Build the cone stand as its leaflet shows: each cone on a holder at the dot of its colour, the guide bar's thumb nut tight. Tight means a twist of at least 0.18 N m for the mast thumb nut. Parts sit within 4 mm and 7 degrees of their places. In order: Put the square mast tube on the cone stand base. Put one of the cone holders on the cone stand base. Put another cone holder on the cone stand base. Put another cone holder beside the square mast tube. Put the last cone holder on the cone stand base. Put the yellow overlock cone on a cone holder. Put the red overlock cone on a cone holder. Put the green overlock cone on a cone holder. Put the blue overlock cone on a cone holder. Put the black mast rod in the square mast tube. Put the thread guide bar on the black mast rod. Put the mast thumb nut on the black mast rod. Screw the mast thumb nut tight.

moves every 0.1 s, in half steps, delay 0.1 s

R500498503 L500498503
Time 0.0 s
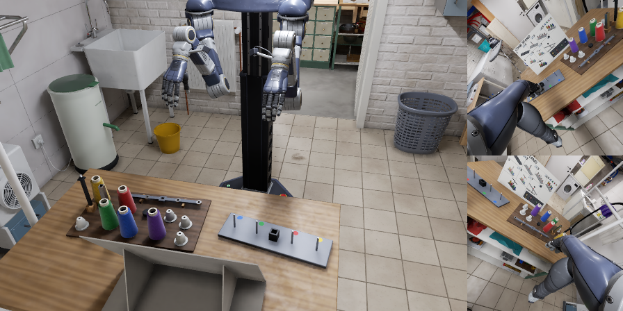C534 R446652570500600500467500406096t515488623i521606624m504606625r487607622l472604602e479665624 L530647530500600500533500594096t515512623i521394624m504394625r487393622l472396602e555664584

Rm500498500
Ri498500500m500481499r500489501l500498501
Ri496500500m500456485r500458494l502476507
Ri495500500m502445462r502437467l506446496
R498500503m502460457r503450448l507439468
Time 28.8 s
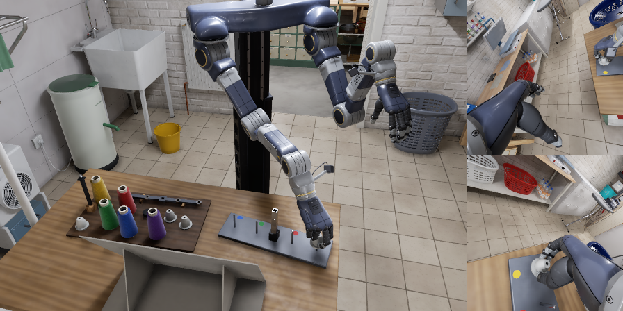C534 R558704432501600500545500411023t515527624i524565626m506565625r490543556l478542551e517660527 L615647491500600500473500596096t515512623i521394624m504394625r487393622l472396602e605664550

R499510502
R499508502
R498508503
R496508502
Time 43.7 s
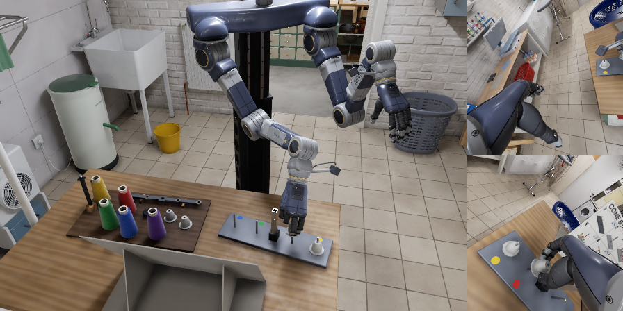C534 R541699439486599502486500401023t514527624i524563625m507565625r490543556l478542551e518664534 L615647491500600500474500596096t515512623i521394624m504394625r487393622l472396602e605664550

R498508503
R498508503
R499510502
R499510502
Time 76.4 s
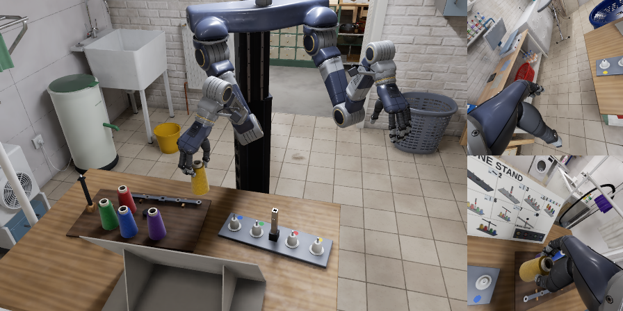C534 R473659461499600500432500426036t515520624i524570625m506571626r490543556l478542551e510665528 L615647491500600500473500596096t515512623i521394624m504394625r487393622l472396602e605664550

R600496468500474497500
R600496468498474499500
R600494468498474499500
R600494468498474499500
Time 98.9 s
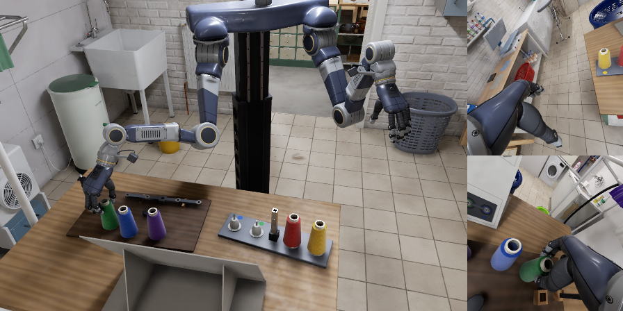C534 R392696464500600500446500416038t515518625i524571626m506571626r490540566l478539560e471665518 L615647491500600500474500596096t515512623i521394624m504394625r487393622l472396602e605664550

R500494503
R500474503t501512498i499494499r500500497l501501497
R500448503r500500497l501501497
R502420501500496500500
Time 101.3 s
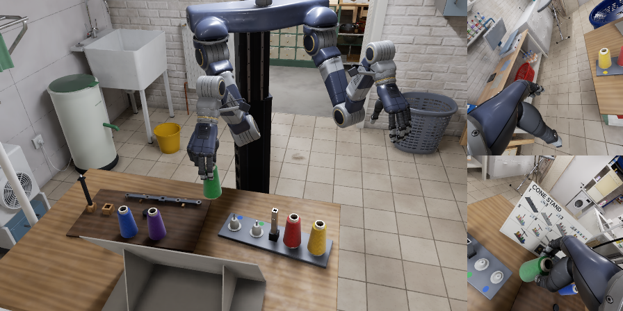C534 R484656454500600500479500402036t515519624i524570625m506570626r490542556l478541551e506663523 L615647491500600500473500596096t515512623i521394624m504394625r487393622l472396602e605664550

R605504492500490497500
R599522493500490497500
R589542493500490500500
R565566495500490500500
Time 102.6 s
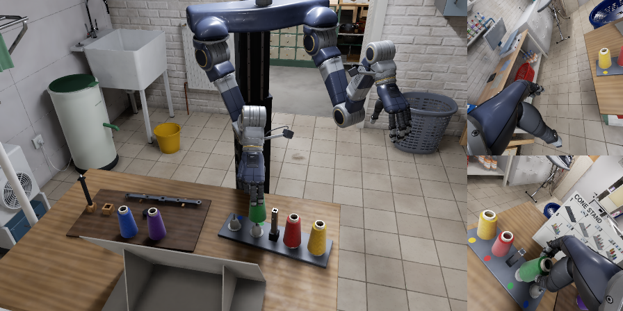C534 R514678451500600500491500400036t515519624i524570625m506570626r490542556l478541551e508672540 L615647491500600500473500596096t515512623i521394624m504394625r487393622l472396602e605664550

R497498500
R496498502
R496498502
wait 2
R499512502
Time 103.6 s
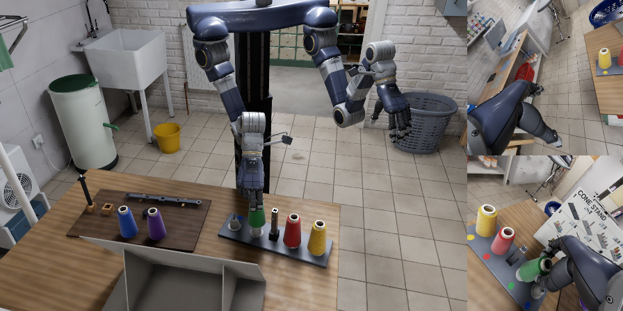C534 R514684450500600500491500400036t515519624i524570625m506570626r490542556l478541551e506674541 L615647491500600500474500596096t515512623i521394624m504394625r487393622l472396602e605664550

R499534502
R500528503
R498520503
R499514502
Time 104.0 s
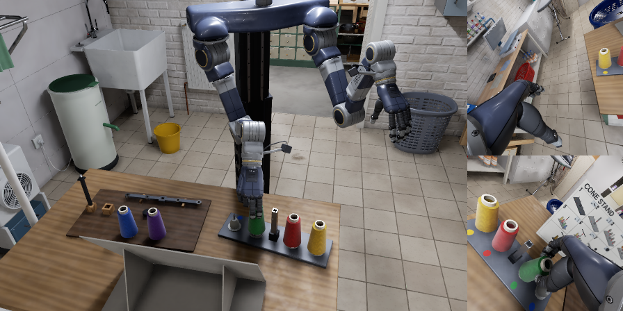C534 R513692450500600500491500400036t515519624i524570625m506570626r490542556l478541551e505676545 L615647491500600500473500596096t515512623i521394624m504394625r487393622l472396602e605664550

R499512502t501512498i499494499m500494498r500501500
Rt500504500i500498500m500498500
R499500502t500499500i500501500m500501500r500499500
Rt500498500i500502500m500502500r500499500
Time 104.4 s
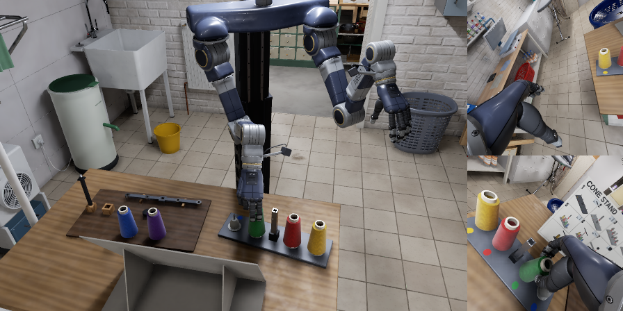C534 R514694450500600500491500400037t515518625i524570626m506570626r490543556l478541551e504676546 L615647491500600500474500596096t515512623i521394624m504394625r487393622l472396602e605664550

Rt500497500i500503500m500503500
Rt500496500i500504500m500504500
Rt500492500i500510500m500511500r500500503l500500503
Rt500495500r500499504l500499503
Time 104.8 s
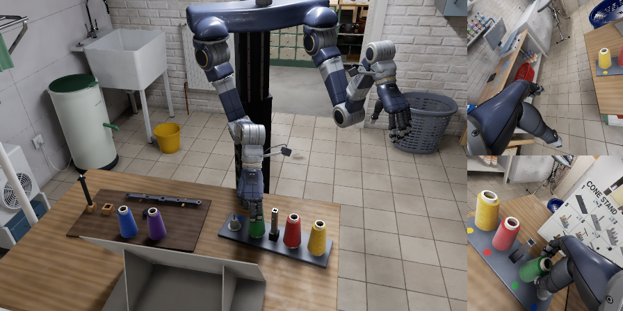C534 R513694450500600500491500400045t515515625i524575626m506575626r490542556l478541551e504676546 L615647491500600500474500596096t515512623i521394624m504394625r487393622l472396602e605664550

Rr500499507l501498506
Rm500501500l501499503
R499494502t500501500m500500499r500500504l500500503
R499474502l500500502
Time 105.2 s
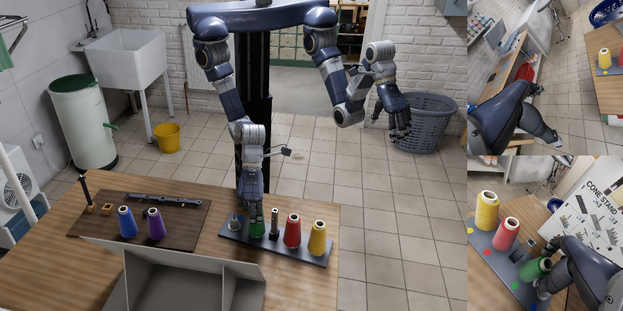C534 R513694450500600500491500400057t515511625i524582626m506583626r490540563l479540557e504676546 L615647491500600500474500596096t515512623i521394624m504394625r487393622l472396602e605664550

R496448502r500500502
R486422502500502500500
R470408503500504500500l500500501
R440422504500508500500
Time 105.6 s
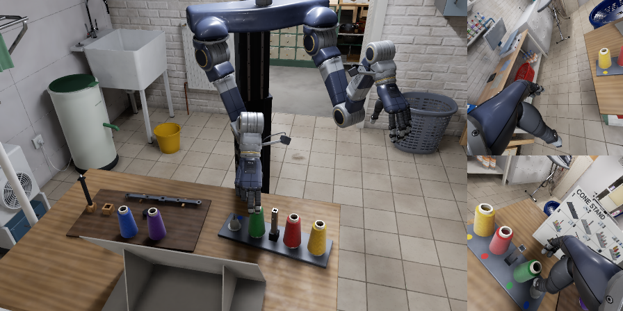C534 R512681450500600499490499400056t515512625i524582626m506583625r490540566l478540558e507674542 L615647491500600500473500596096t515512623i521394624m504394625r487393622l472396602e605664550

R410448504502510501500
R394476507502510501500l501499501
R388496505500508500500
R388508505500508500500
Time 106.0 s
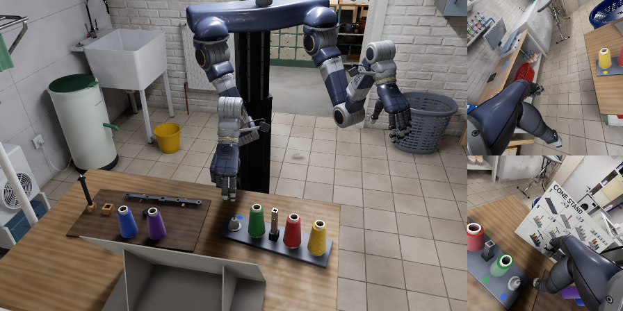C534 R492671451500600500483500401056t515512625i524582626m506583625r490540566l479539560e506671534 L615647491500600500474500596096t515512623i521394624m504394625r487393622l472396602e605664550

R388510505500510500500e477498484
R389510506500510500500
R390510505500510500500
R388510505500510500500
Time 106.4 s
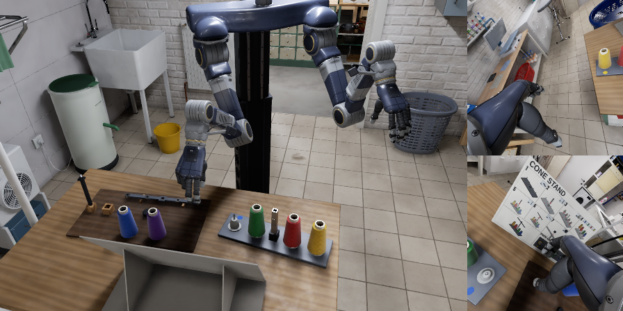C534 R468674452500600500477500403056t515512625i524582626m506583625r490540566l479539560e500671531 L615647491500600500474500596096t515512623i521394624m504394625r487393622l472396602e605664550

R388510505500510500500
R389510506499510502500
R389510506499510502500
R389510506499510502500
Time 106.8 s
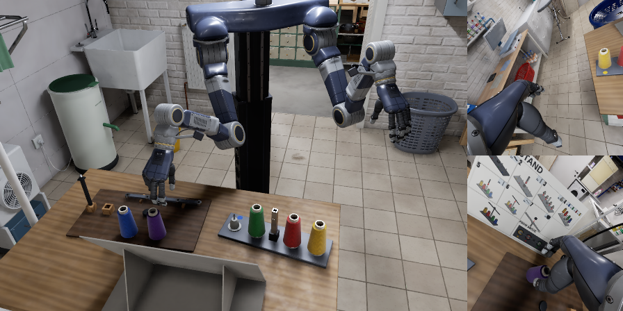C534 R443676453500600500469500405056t515512625i524582626m506583625r490540566l479539560e493670525 L615647491500600500474500596096t515512623i521394624m504394625r487393622l472396602e605664550

R390512505500510500500
R392516506500510500500e457480467
R396520506499510502500e458480472
R419524506
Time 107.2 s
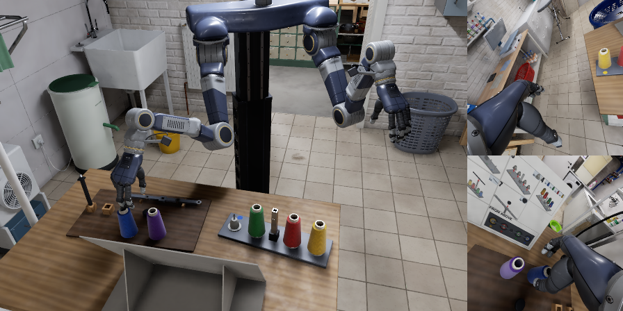C534 R419680454501600501462501407056t515512625i524582626m506583625r490540566l479539560e483666518 L615647491500600500474500596096t515512623i521394624m504394625r487393622l472396602e605664550

R448526504499504502500
R476516502
R493504503
hold
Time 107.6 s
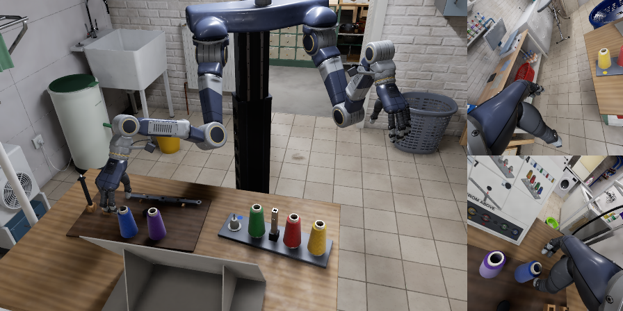C534 R409684455500600500460500408056t515512625i524582626m506583625r490540566l479539560e477664516 L614647491500600500474500596096t515512623i521394624m504394625r487393622l472396602e605664550

hold
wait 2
R503498502
hold
hold
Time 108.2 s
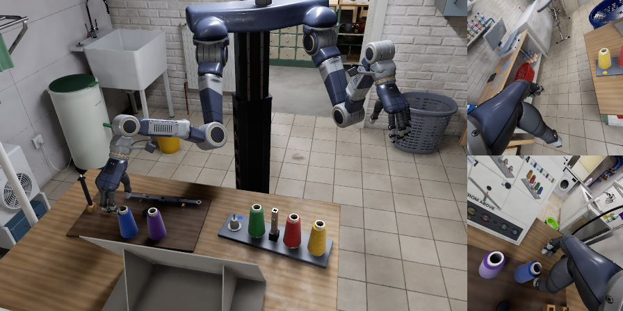C534 R409684455500600500460500408056t515512625i524582626m506583625r490540566l479539560e477664516 L615647491500600500474500596096t515512623i521394624m504394625r487393622l472396602e605664550

hold
R502516504
R502532504500502500500
R500542503
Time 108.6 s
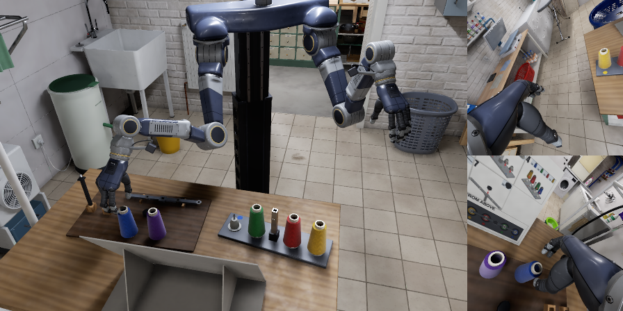C534 R410686455500600500460500408056t515512625i524582626m506583625r490540566l479539560e477665517 L615647491500600500474500596096t515512623i521394624m504394625r487393622l472396602e605664550

R502542501t500504500i500496500m500496500
R502534501i500495500m500495500
R500524503t500505500i500495500
R500512503t500504500i500495500m500495500
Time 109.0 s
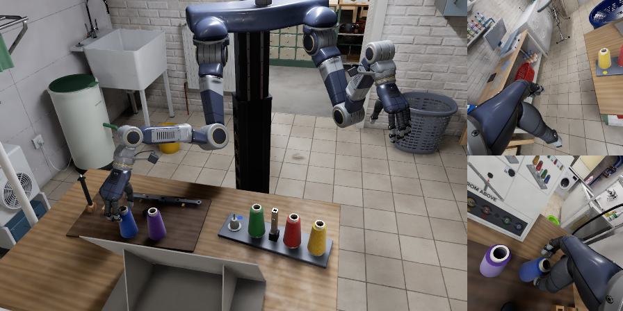C534 R410695455500600501459500409050t515514625i524579626m506580625r490540566l479539560e478668520 L615647491500600500474500596096t515512623i521394624m504394625r487393622l472396602e605664550

Rt500504500i500494500m500495500
Rt500504500i500494500
Rt500504500i500494500m500495500
Rt500500499i500498499m500495500
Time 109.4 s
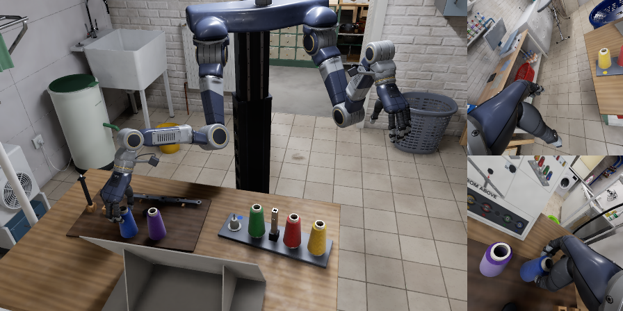C534 R410696455500600500459500409040t515518625i524573626m506574625r490540566l479539560e478668521 L615647491500600500473500596096t515512623i521394624m504394625r487393622l472396602e605664550

Rm500495500
Rt501507499i499496499m500499500l500500499
Rt501515498i499493499m500498499r500500497l500500498
R500494503t501514498l501500497
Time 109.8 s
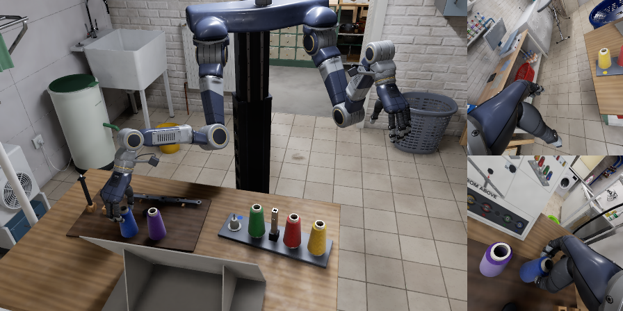C534 R410696455500600500459500409038t515517624i524571625m506571625r490540566l479539560e478668521 L615647491500600500474500596096t515512623i521394624m504394625r487393622l472396602e605664550

R500474503r500500497
R500448503m500496498r500500497l501500497
R500420503498498499500
R503402502500494500500t501512498i499492498m500495498r500500497l500500498
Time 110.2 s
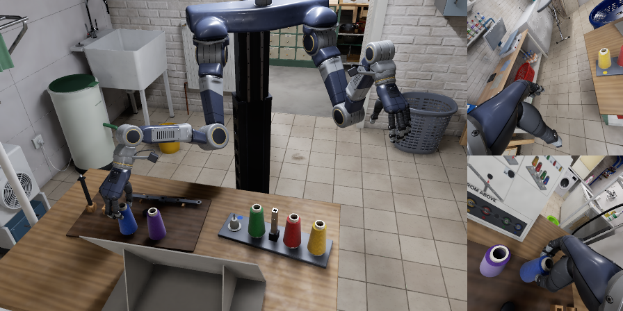C534 R410691455500600500459500409036t515520624i524571625m506572625r491540562l480539556e478667519 L615647491500600500474500596096t515512623i521394624m504394625r487393622l472396602e605664550

R518394503500492500500t501514498i499491499r499500497l500500498e495460459
R536400504500492500500t501515497i499490498m500494498l500500498e506464465
R562418506500492500500r500501497l500501498e521478478
R584438507500490500500t502515497r500501498
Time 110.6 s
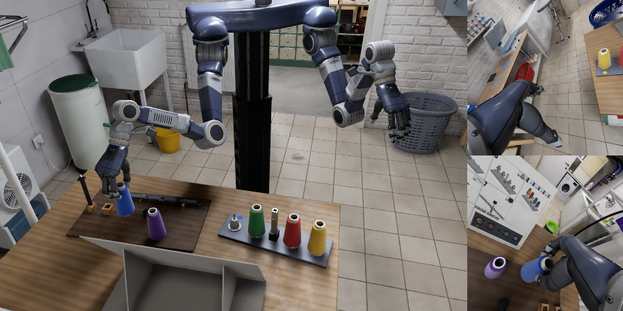C534 R414670455500600500464500407036t514520624i524571626m506572625r490540559l479539554e477660512 L614647491500600500473500596096t515512623i521394624m504394625r487393622l472396602e605664550

R599458507500490500500
R604472506501492498500r500501499l500501499
R606482508501492498500
R607486509500492500500
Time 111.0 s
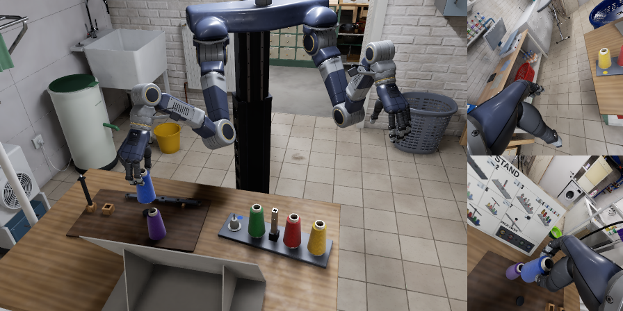C534 R434660456500600500470500405036t514520624i524570626m506571625r490541557l479540552e485660512 L615647491500600500473500596096t515512623i521394624m504394625r487393622l472396602e605664550

R607490509501492498500m500495499r499501499l500501499
R609490507501490498500
R606490508500490500500e548506525
R606490508500492500500
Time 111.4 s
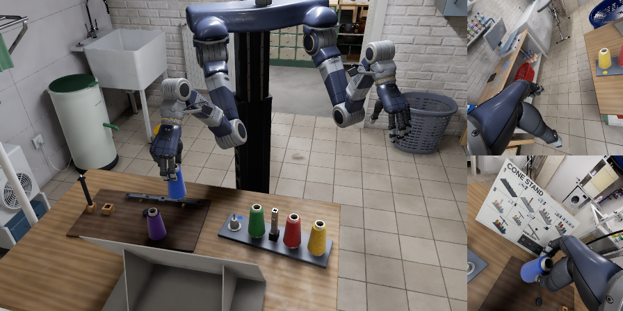C534 R457658457500600500476500403036t514520624i524570626m506572625r490542556l478541551e495664518 L615647491500600500473500596096t515512623i521394624m504394625r487393622l472396602e605664550

R606494508501492498500
R606500508501492498500
R601518507500492500500
R591540507500492500500
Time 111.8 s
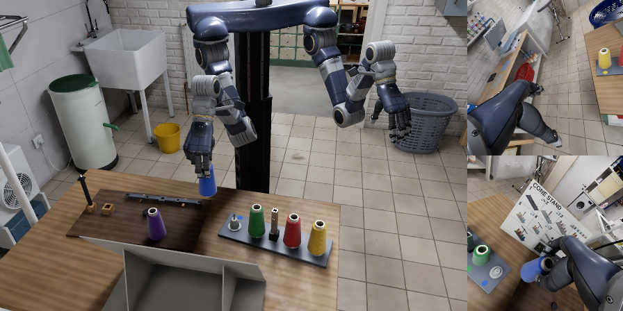C534 R481657458500600500482500402036t514520624i524570626m506572625r490542556l478542551e505666525 L615647491500600500473500596096t515512623i521394624m504394625r487393622l472396602e605664550

R565566505501492498500
R539582504500494497500
R515578503
R502560501t503515497r500501500
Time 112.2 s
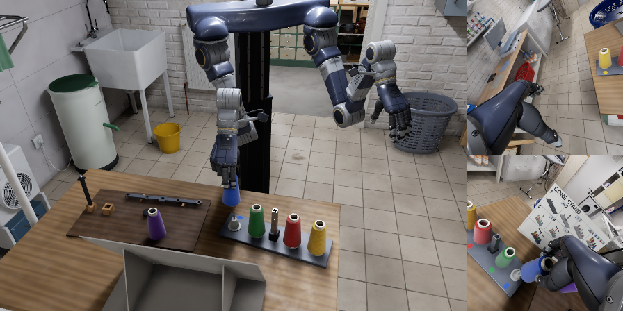C534 R496670458500600500488500401036t514520624i524570626m506572625r490542556l478542551e504673538 L615647491500600500473500596096t515512623i521394624m504394625r487393622l472396602e605664550

R499532502
hold
hold
hold
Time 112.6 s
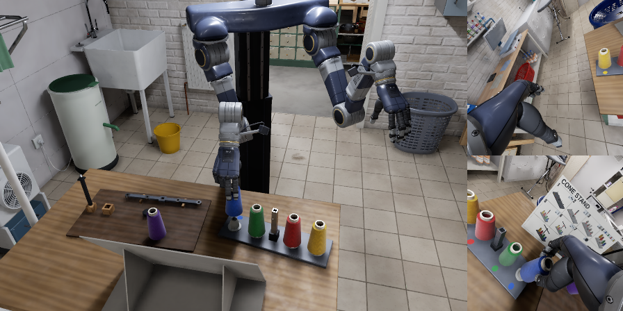C534 R497679458500600500488500401036t515520624i524570626m506571625r490543556l478542551e501676544 L615647491500600500474500596096t515512623i521394624m504394625r487393622l472396602e605664550

hold
R496498502
R496506502
R497520500
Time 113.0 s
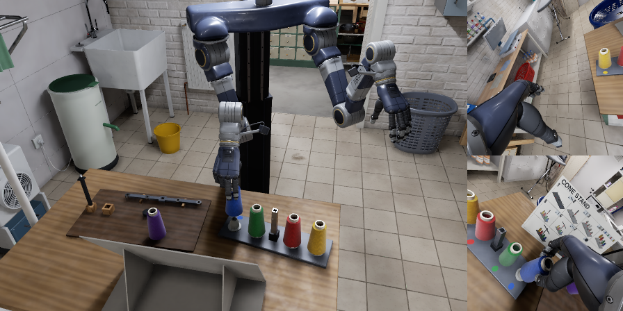C534 R497678458500600500488500401036t515520624i524570626m506571625r490543556l478542551e501676544 L615647491500600500473500596096t515512623i521394624m504394625r487393622l472396602e605664550

R500530500
R499534502
R499536502
R499536502
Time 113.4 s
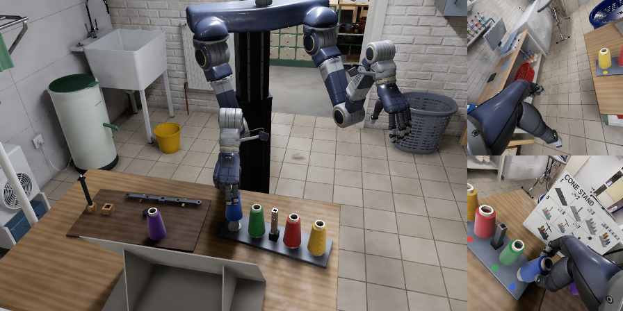C534 R496684458500600500488500401036t515520624i524570626m506571625r490543556l478542551e499678547 L615647491500600500474500596096t515512623i521394624m504394625r487393622l472396602e605664550

R499532502
R499522502
R499516502
R499514502
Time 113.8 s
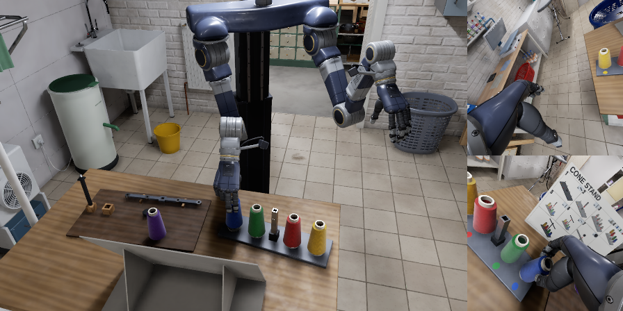C534 R496691458500600500488500401036t515520624i524570626m506571625r490543556l478542551e496680551 L615647491500600500474500596096t515512623i521394624m504394625r487393622l472396602e605664550

R499510502t501507499i499495499m500497499
R500504503500498500500t499500500i500499500m500499500
Rt500499500i500502500m500502500
R498500503t500498500i500503500m500503500
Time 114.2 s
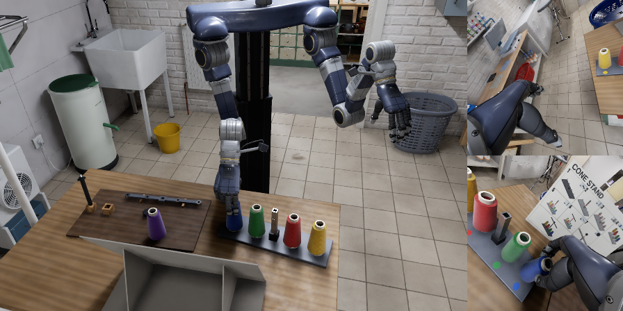C534 R496694458500600500488500401037t515519624i524571626m506571625r490543556l478542551e495680552 L615647491500600500474500596096t515512623i521394624m504394625r487393622l472396602e605664550

Rt501497500i500504500m500504500
Rt500493500i500509500m500508500r500499502l500499501
R499498502i500509500m500508500r500497503l501497503
Rr500498506l501498505
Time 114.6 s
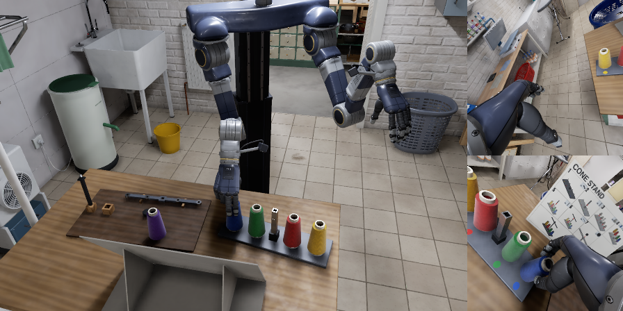C534 R496694458500600500489500401047t515515625i524576626m506577625r490543556l478541551e495680552 L615647491500600500474500596096t515512623i521394624m504394625r487393622l472396602e605664550

Rr500499504
Ri499501500l500500502
Rr500500502l500500502
Rr500500502
Rr500500502
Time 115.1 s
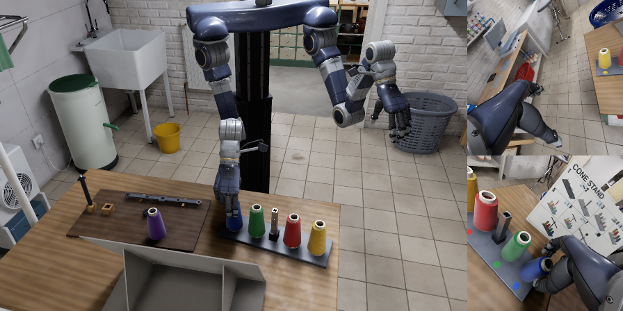C534 R496694458500600500489500401057t515511624i523583626m506582625r490540562l478539557e495680552 L615647491500600500474500596096t515512623i521394624m504394625r487393622l472396602e605664550

Rr500500502l501500502
Rr500500502
Rr500500502
R497498500l500500501 L499498502
R497492500e506490499 L499492502e500492500
R499480502e506478499 L499478502e500480500
